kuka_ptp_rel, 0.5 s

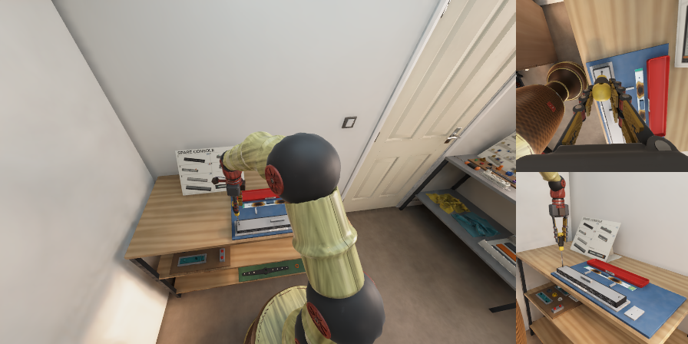R joints -7 8 23 98 0 51 121, 558 61 222, 0 0 -100, 91 -42 0, 30. Torso joints 252. Camera 54 161 900, 69 -28 -67, -38 -93 0

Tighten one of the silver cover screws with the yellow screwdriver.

PTP_REL {A1 -0.02, A2 -0.05, A3 -0.25, A4 -0.68, A5 -0.13, A6 1.00, A7 -43.46}
GRIP(0.0)
